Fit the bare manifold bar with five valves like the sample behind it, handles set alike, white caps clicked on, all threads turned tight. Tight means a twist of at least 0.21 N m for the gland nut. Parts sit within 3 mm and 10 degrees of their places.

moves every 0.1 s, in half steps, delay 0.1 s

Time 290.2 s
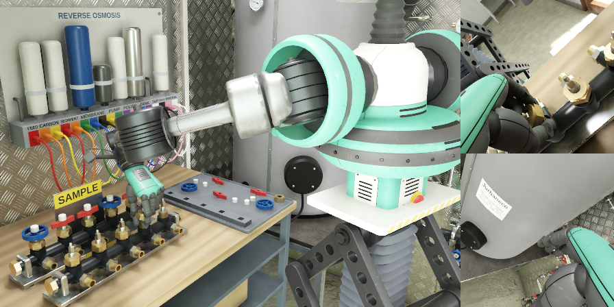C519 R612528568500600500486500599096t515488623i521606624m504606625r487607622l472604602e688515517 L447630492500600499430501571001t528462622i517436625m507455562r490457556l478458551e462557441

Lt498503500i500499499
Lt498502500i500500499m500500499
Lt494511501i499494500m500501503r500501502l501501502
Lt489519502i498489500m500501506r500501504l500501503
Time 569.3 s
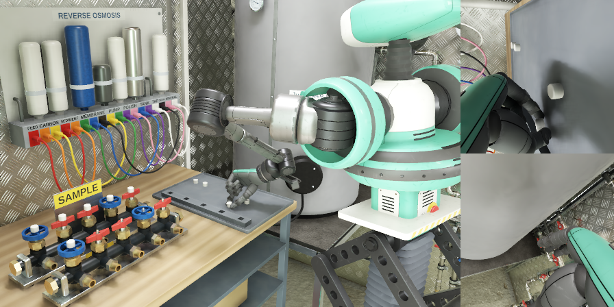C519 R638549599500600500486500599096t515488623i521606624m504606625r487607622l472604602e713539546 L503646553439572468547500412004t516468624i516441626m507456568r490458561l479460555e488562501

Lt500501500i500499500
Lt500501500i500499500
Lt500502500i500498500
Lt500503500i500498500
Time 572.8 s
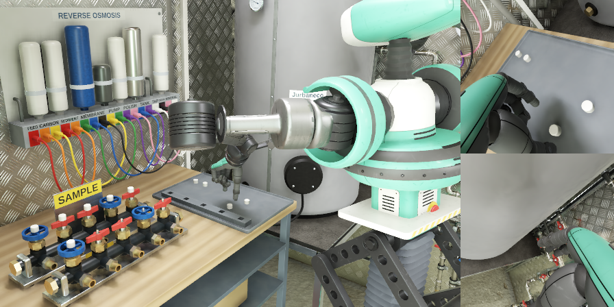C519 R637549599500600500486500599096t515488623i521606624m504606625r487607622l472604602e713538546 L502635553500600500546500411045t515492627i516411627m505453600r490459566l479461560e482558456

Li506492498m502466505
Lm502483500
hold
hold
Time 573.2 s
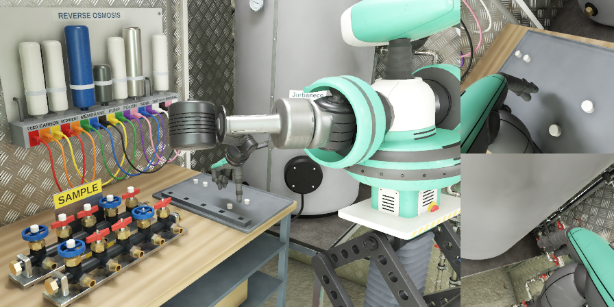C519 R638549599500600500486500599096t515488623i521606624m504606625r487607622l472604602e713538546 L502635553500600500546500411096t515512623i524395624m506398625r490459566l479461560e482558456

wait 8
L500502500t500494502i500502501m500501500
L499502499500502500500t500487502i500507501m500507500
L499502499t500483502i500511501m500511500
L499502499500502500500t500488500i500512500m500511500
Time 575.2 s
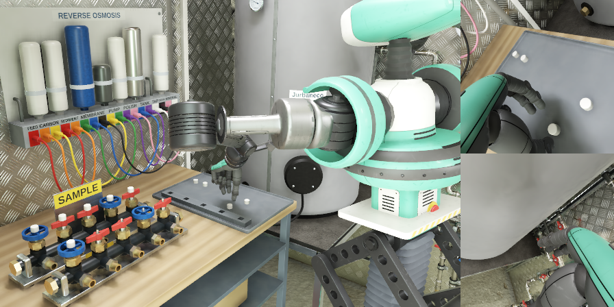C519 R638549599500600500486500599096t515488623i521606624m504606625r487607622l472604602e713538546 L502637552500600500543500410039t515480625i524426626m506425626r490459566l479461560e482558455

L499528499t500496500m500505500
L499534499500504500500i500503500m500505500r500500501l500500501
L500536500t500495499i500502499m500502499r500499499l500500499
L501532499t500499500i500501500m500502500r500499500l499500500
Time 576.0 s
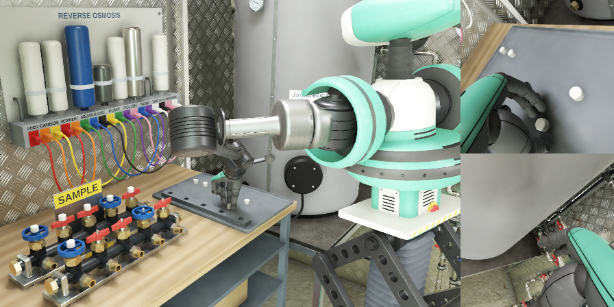C519 R638549598500600500486500599096t515488623i521606624m504606625r487607622l472604602e713538546 L502645552500600500538501408029t515475624i524431625m506431625r490459566l479461560e482561457

hold
Li500499500
Lt501501500m500499500
hold
Li500501500m500501500
L500502497t500497500i500504500m500505500
L500498497
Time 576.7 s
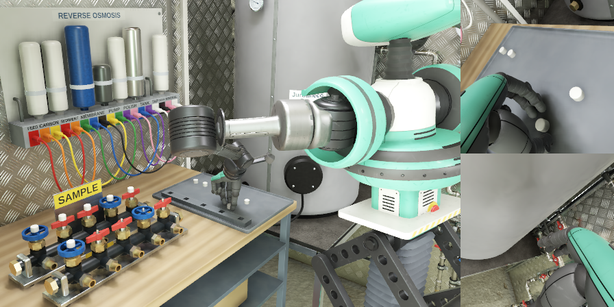C519 R638549599500600500486500599096t515488623i521606624m504606625r487607622l472604602e713538546 L502645552500600501538501408029t515475624i524432625m506432625r490460566l478461560e482561457

Lt500496500i500505500m500505500
L500498500t500497500i500505500m500505500
Lt500497500i500505500m500505500
L500498500t500497500i500505500m500505500
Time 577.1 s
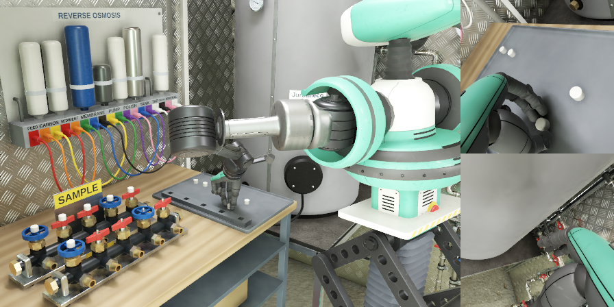C519 R637549599500600500486500599096t515488623i521606624m504606625r487607622l472604602e713538546 L502645552500600500538500408018t515471624i524438625m506439625r490460566l478461560e482561457

Lt500497500i500505500m500505500
Lt500496500i500505500m500505500
Lt500501500i500505500m500500499
Lt500499500i500503500m500502499
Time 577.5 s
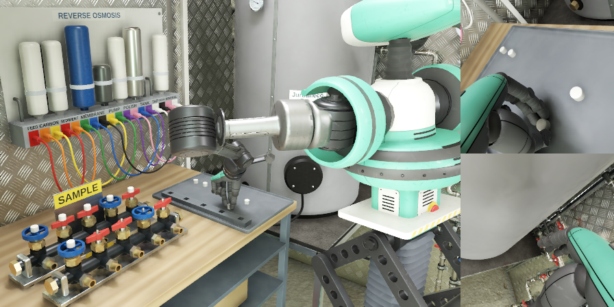C519 R638549599500600500486500599096t515488623i521606624m504606625r487607622l472604602e713538546 L501645552500600500538500408011t515469625i524443626m506443626r490460566l478461560e482561457

L497484497t501494499i499502499m500503499r500500499l501500499
L496464493500502500500t501489497i499502498m500505498r500500497l501500497
L476448473500506500500m500504498
L455446446500510500500i499505499m500505498r500500497l501500497
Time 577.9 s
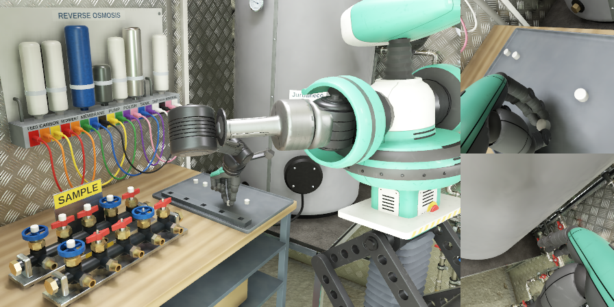C519 R637549599500600500486500599096t515488623i521606624m504606625r487607622l472604602e713538546 L501641551500600500537500407010t515468624i524444625m506444625r490460564l479461558e482560455

L436444423501512499500t500491498i499506499m499506498r500500497l501500497
L427440412500516497500t500490498i499507498m499507498r500500497
L421438409499516499500t501488497m499507497r500500497l500500498
L421438409500518500500r500500497l500500498
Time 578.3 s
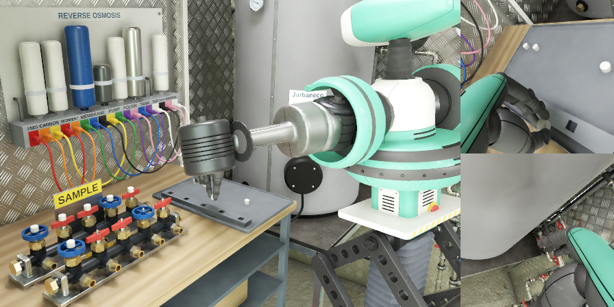C519 R637549598500600500486500599096t515488623i521606624m504606625r487607622l472604602e713538546 L487629535500600500529500404009t515468625i524445626m506444626r490460561l479461555e491561432

L421440409500518500500m500506497l500499498e566528424
L421438409500518500500r500499498l500499498e557532444
L420444407499518499500r500499498
L417452405497518500500
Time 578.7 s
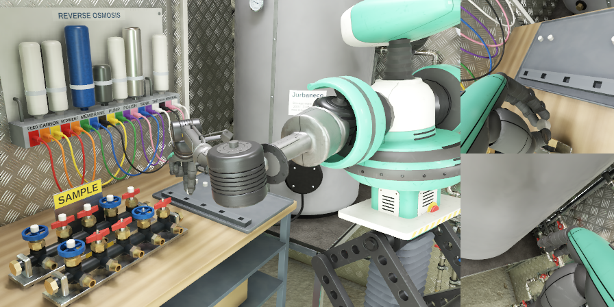C519 R638549599500600500486500599096t515488623i521606624m504606625r487607622l472604602e713539546 L472616517500600501517501402009t515468625i524445625m506445625r490459558l479460552e504566415

L413468400497518500500r499499499l500499499
L412484399499518501500e513514493
L410496397500518500500e501514501
L412500396500518500500r500498499l500499500
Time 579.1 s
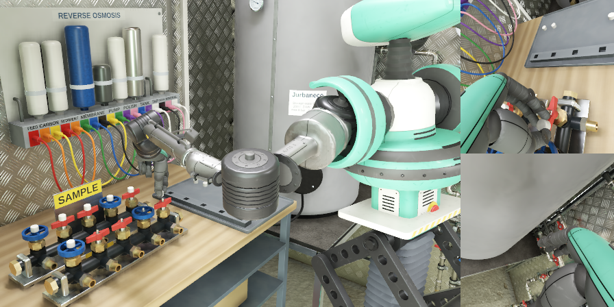C519 R638549599500600500486500599096t515488623i521606624m504606625r487607622l472604602e713538546 L454611497500600501505501400009t515468625i524445625m506445625r490458557l478459551e510569411

L412502396497520500500
L412496399499520501500
L417498405499518501500
L424498412499516501500
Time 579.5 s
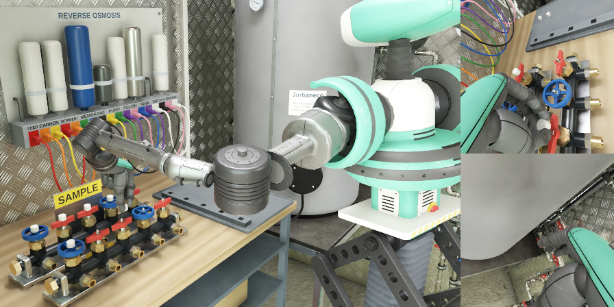C519 R637549599500600500486500599096t515488623i521606624m504606625r487607622l472604602e713539546 L437611475500600501492501400009t515468625i524445625m506445625r490457556l478458551e506569414

L444508437497512500500
L468522464
L486524486496502501500t500488496i498504498
Lt500491498i499503499m500504498
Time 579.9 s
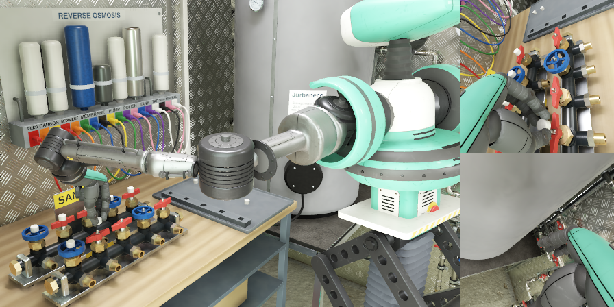C519 R637549599500600500486500599096t515488623i521606624m504606625r487607622l472604602e713539546 L427613464501600501485501401009t515468625i524445625m506445625r490457556l478458551e500565420

L500502500
Lm500505498
hold
L499504501
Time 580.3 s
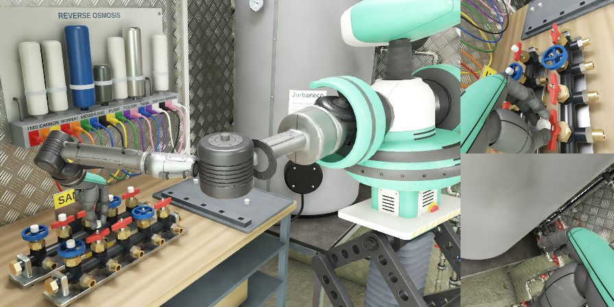C519 R638549599500600500486500599096t515488623i521606624m504606625r487607622l472604602e713539546 L427614464500600500485500401009t515468625i524444626m506444626r490457556l478458551e499565420

L497510503
L497512503
L500512503
L501510501
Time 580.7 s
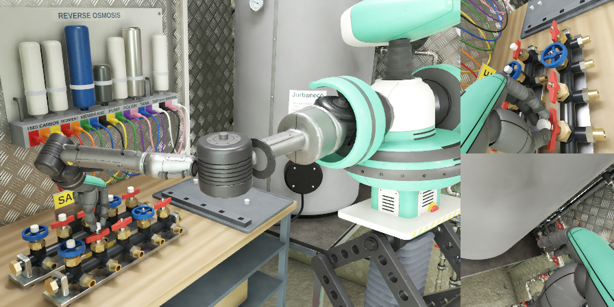C519 R637549599500600500486500599096t515488623i521606624m504606625r487607622l472604602e713539546 L426616464500600500485500401009t515468625i524444626m506444626r490457556l478458551e499564420

L500510500
L500510500
L500510500
L500508500t500489496i499504498m500506497
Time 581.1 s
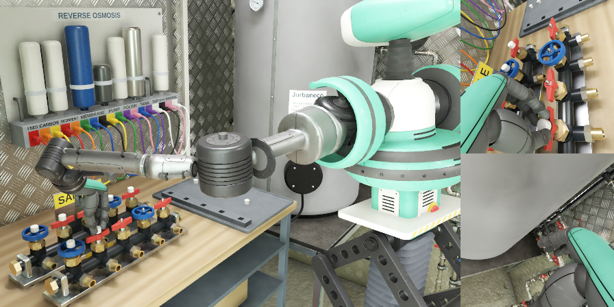C519 R638549599500600500486500599096t515488623i521606624m504606625r487607622l472604602e713539546 L426618464500600500485500401009t515469625i524444626m506444626r490457556l478458551e499564421

Lt500488496i498505498
Lt500487496
Lm499506497
Lt500489497m499505498
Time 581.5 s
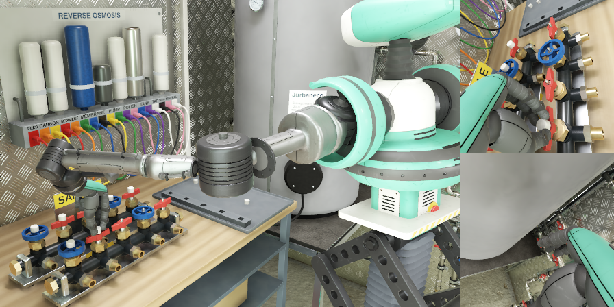C519 R638549599500600500486500599096t515488623i521606624m504606625r487607622l472604602e713539546 L426618464500600500485500401009t515469624i523444625m507445625r490457556l478458551e499564421

Lt500495499i500502499m500502499
L499502501t500501500i501500500m501500500
Lt500501500i500499500m501499500
Lt500501500i500498500m500498500
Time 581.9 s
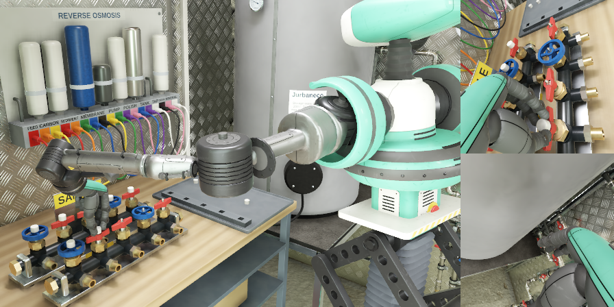C519 R638549599500600500486500599096t515488623i521606624m504606625r487607622l472604602e713539546 L426618464500600500485500401011t515470625i524444625m507444625r490457556l478458551e499564421

Lt500501500i499497500m500497500
Lt500503500i500496500m500496500
Lt500509499i500487500m500488500r500502503l501502503
Lt500507500i500489500r500501503l500501503
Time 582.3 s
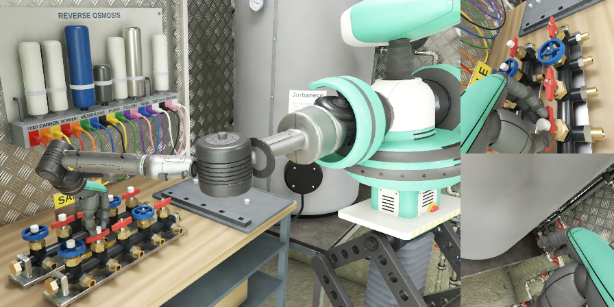C519 R638549599500600500486500599096t515488623i521606624m504606625r487607622l472604602e713539546 L426619464500600500485500401018t515473625i524440625m507440625r490457556l478458551e499564421

Lt500502500i500493500m499493500r500502506l500502505
Lt500498500r500501504l500501503
L500490500
L500478500r500500502l501500502
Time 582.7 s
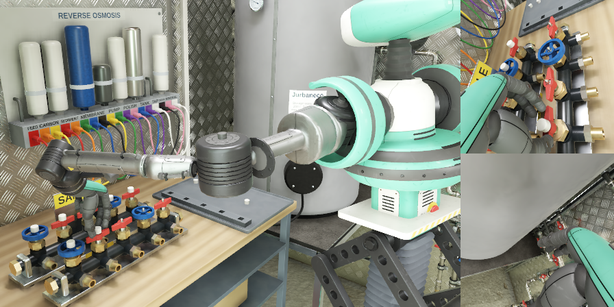C519 R637549599500600500486500599096t515488623i521606624m504606625r487607622l472604602e713539546 L426619464500600500485500401031t515477624i524431625m506431625r490459562l478460556e499564421

L503472506r500500502
L504474516r500500502
L504484524r500500502l500500502
L504492527
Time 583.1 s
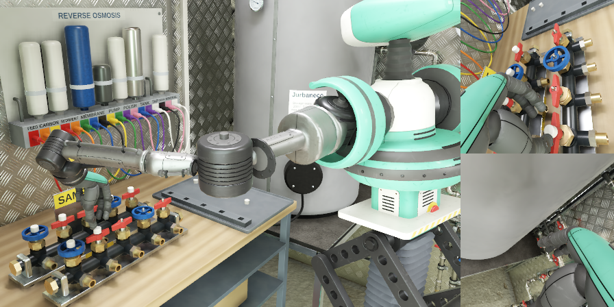C519 R638549599500600500486500599096t515488623i521606624m504606625r487607622l472604602e713539546 L427614466500600500485500401030t515476624i524431625m506431625r490459564l479461558e499564420

L503504520
L501510510e500508503
L501514501
L500514500
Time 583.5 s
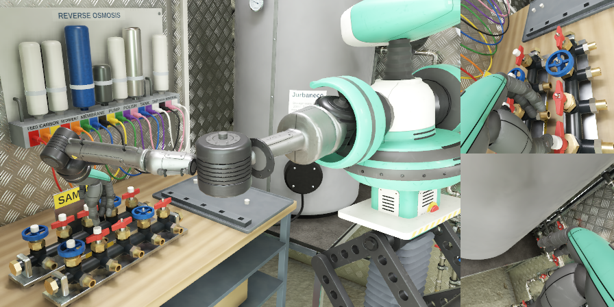C519 R638549599500600500486500599096t515488623i521606624m504606625r487607622l472604602e713539546 L427615470500600500485500401030t515476624i524431625m506431625r490459566l478461560e499564421

L501512499
hold
hold
hold
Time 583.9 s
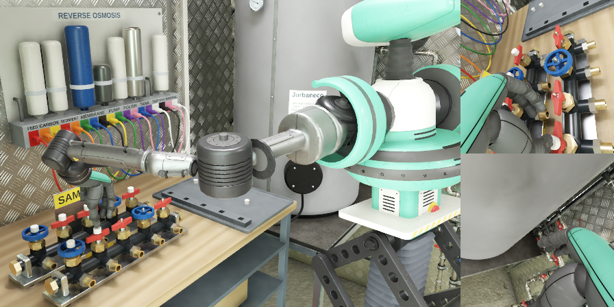C519 R638549599500600500486500599096t515488623i521606624m504606625r487607622l472604602e713539546 L427615470500600499485499401031t515476624i524431625m506431625r490459566l478461560e499565421

hold
L499510499
L499514499t500499501
L499520499
L499526499
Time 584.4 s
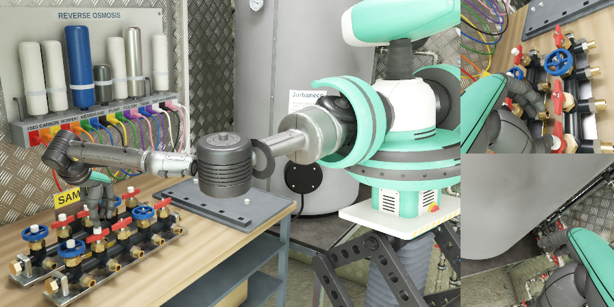C519 R638549599500600500486500599096t515488623i521606624m504606625r487607622l472604602e713539546 L427616470500600499485499401031t515476624i524431625m506431625r490459566l478461560e499565421

L499530499
L499532499t500497500
L497534497
L496532496
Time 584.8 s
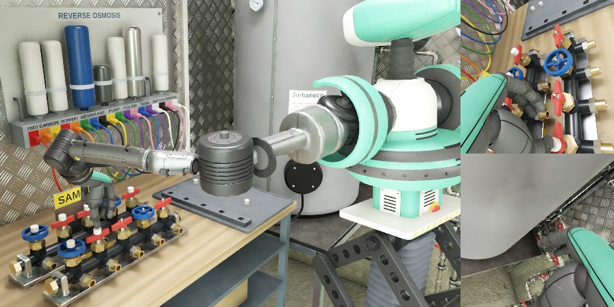C519 R639550599500600500486500599096t515488623i521606624m504606625r487607622l472604602e713539546 L428616470499600499485498401033t515478625i524431625m506431625r490459566l478461560e498565421

L497526494t500495499
L497518494t500494499
L497512494
L499506496t500494500
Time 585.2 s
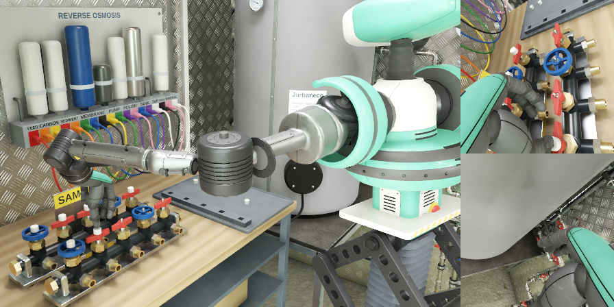C519 R638550599500600500486500599096t515488623i521606624m504606625r487607622l472604602e713539546 L427616470499600498485498401032t515477624i524431625m506431625r490459566l478461560e498565421

hold
L500506500t499496500
hold
hold
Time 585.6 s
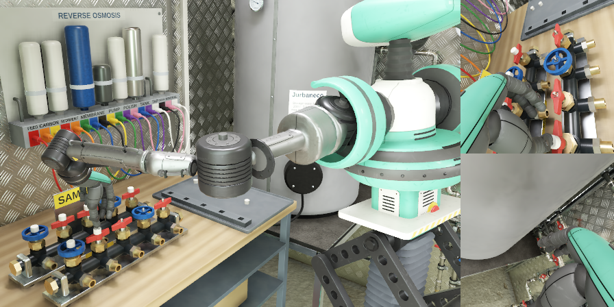C519 R638549599500600500486500599096t515488623i521606624m504606625r487607622l472604602e713539546 L427616469500600499485499401030t515475625i524431625m506431625r490459566l478461560e499565421

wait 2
L499506501t500497499
L500504503
L503490511503502500500
L510476524
L522472557501504501500t500501500
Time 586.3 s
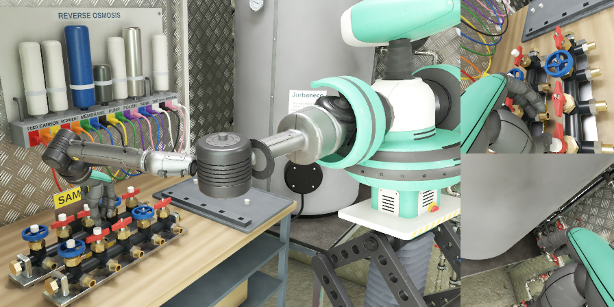C519 R637549599500600500486500599096t515488623i521606624m504606625r487607622l472604602e713539546 L428615471500600500484500401028t515473624i524431625m506431625r490459566l478461560e499565421

L539482588500504500500t500502501
L547488613500506500500t500503501
L551490623500506500500
L551492626501508499500
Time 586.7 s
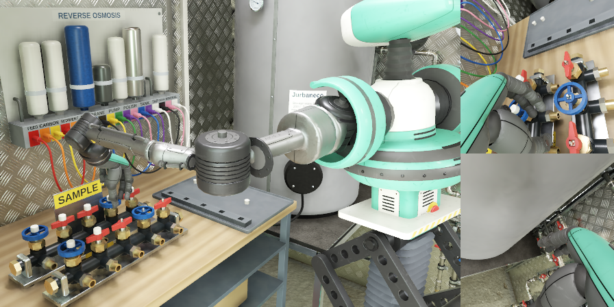C519 R638549599500600500486500599096t515488623i521606624m504606625r487607622l472604602e713539546 L435611489499600500481500402030t515475625i524431625m506431625r490459566l478461560e498564422

L551496626501508499500
L553502625500506500500
L554508626500506500500
L553518625503506500500
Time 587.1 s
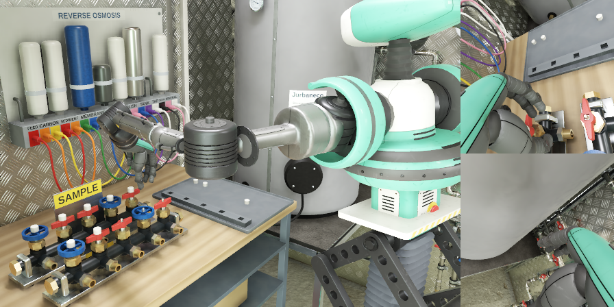C519 R637549599500600500486500599096t515488623i521606624m504606625r487607622l472604602e713539546 L444610512500600499477499403030t515476625i524431625m506431625r490459566l478461560e493560429

L551528623503506500500e464478569
L550532622501506501500e465474579
L549532623501506501500e468472593
L549534623500506500500e475482597
